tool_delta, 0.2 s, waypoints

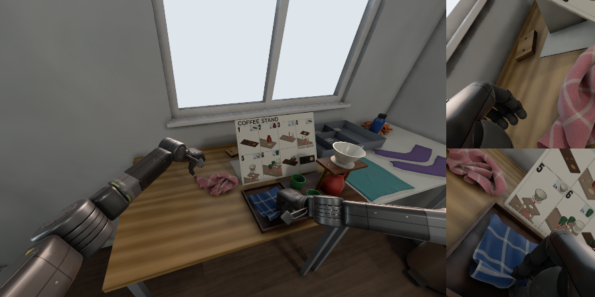R 221 540 392, -5 99 16, -28 -17 95, 0, tips 14 37 124, 22 49 125, 3 48 125, -12 47 122, -28 49 109. L -114 496 578, -5 99 16, -48 12 -87, 41, tips 15 -19 124, 21 -75 125, 4 -75 125, -13 -76 122, -28 -78 109. Base. Camera 1352, 1 55 83, 100 -1 0

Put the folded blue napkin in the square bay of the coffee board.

R500500500500500500500t504527489i498485493m502494497r499501500l500501501 L500500502500500500501t500501500i500499500m500499500r500500500l500499500 B500500500
